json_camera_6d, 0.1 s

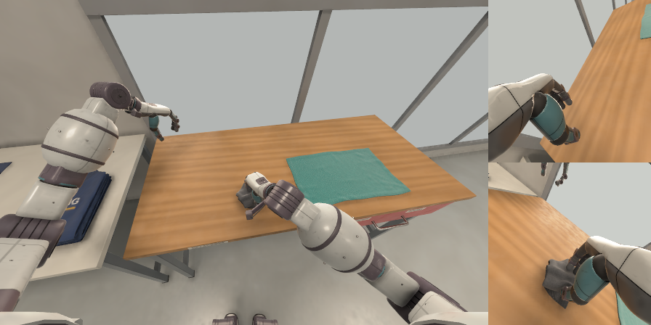R 39 134 680, -4 54 84, -34 -80 50, 41, tips 22 27 153, 30 89 155, 6 89 154. L -352 -139 753, 1 66 75, -52 65 -56, 60, tips 21 -18 153, 30 -98 155, 6 -98 154. Base. Head 0 49. Camera 1499, 0 -66 -75
{"right": {"position": [0.039, 0.134, 0.680], "rotation": [-0.939, 0.266, -0.218, -0.342, -0.795, 0.500], "gripper": 0.041, "thumb": [0.022, 0.027, 0.153], "index": [0.030, 0.089, 0.155], "middle": [0.006, 0.089, 0.154]}, "left": {"position": [-0.352, -0.139, 0.753], "rotation": [0.853, 0.390, -0.347, -0.522, 0.646, -0.557], "gripper": 0.060, "thumb": [0.021, -0.018, 0.153], "index": [0.030, -0.098, 0.155], "middle": [0.006, -0.098, 0.154]}, "base": [0.000, 0.000, 0.000], "head": [0.000, 0.849]}

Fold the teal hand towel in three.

{"right": {"position": [0.039, 0.131, 0.676], "rotation": [-0.939, 0.266, -0.218, -0.342, -0.795, 0.500], "gripper": 0.042, "thumb": [0.021, 0.025, 0.153], "index": [0.030, 0.090, 0.155], "middle": [0.006, 0.090, 0.154]}, "left": {"position": [-0.352, -0.139, 0.753], "rotation": [0.853, 0.390, -0.347, -0.522, 0.646, -0.557], "gripper": 0.060, "thumb": [0.021, -0.018, 0.153], "index": [0.030, -0.098, 0.155], "middle": [0.006, -0.098, 0.154]}, "base": [0.000, 0.000, 0.000], "head": [0.001, 0.849]}
